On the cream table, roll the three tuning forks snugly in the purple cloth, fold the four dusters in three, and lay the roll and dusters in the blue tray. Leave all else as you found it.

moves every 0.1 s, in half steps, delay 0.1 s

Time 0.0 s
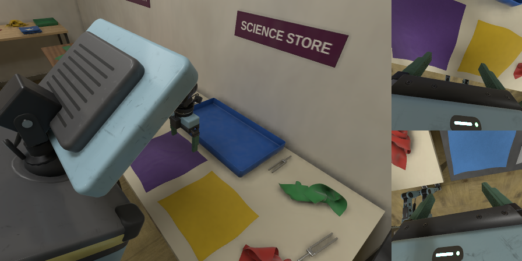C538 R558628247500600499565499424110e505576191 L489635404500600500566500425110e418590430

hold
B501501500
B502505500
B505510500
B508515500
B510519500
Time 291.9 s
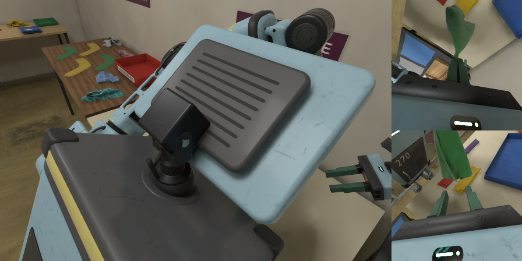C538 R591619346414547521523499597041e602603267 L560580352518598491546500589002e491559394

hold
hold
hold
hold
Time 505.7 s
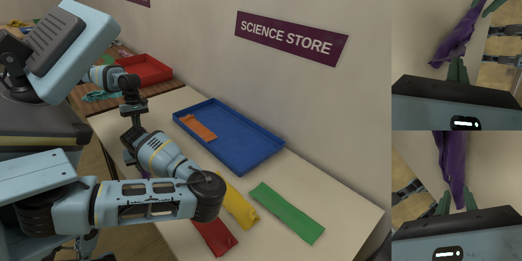C538 R450669401498595531596492528034e505616330 L437653440512593465417490445002e361608490

R505496490510496494504 L512478493496508489500
R505496490509496495500 L512476493496508491500
R506496489509496496504 L512476493496508491500
R507498491511496496500 L514476492496508491500
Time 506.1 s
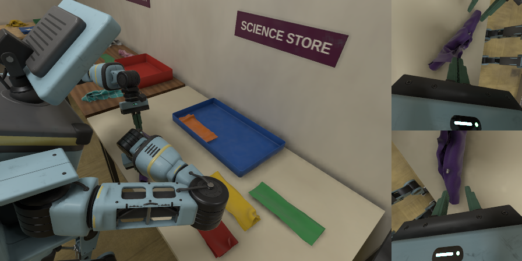C538 R451668399501593538594486530042e506616325 L440649438517591461413495451002e361608490

R505498492510496494504e503496480 L514478492497506493500
R505498492509498495500 L512478493497506493500
R505498492507498497504 L511480496497506493500
R504500494506498498500 L509484496e504488500
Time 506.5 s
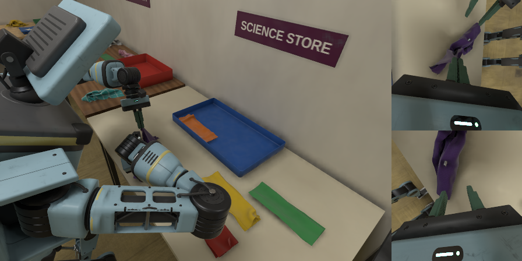C538 R452668397504589545593481531050e506616320 L443644437520589459411499455002e362607490

R503500497504498499500 L507486495499504496500
hold
R501498497502500499500
R499500498 L500496500
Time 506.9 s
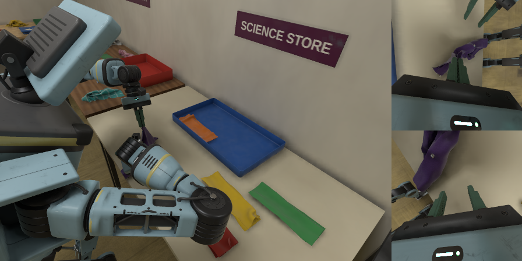C538 R453667397504589546593479532050e506617319 L444643436520589458410500457002e363606490

hold
hold
hold
hold
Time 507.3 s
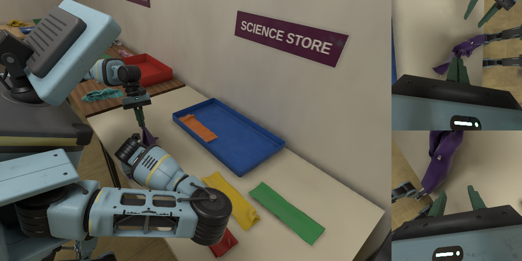C538 R452668396504589546593479531050e506617319 L444642436520588458410500456002e363606490

hold
hold
hold
hold
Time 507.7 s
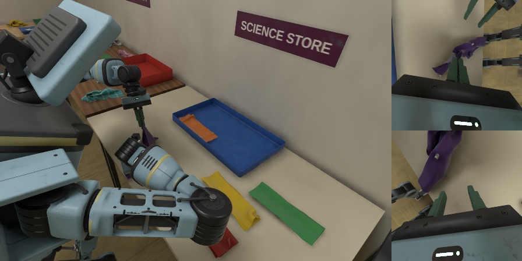C538 R452668396504589546593479531050e506617319 L444642436520589458410500456002e363606490

hold
hold
hold
hold
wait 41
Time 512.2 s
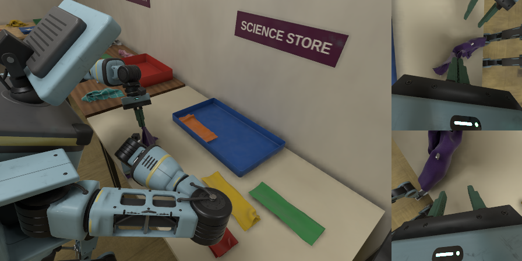C538 R452668396504589546593479531050e506617319 L444642436520588458410500456002e363606490

hold
hold
hold
hold
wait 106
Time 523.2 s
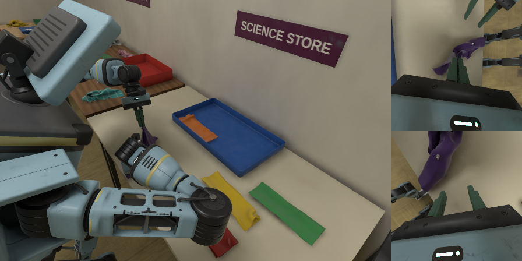C538 R452668396504589546593479531050e506617319 L444642436520588458410500456002e363606490

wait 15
L507500506
L515500511
L520500514
L521500516
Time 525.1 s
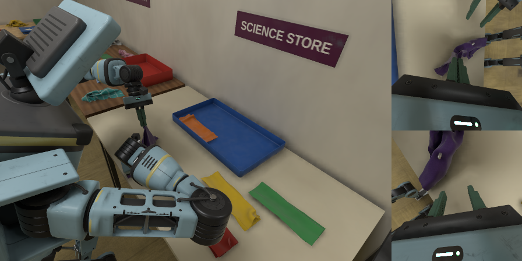C538 R452668396504589546593479531050e506617319 L446643438520588458410500457002e365606490

L524502517
L524500519
L526500518
L526500518
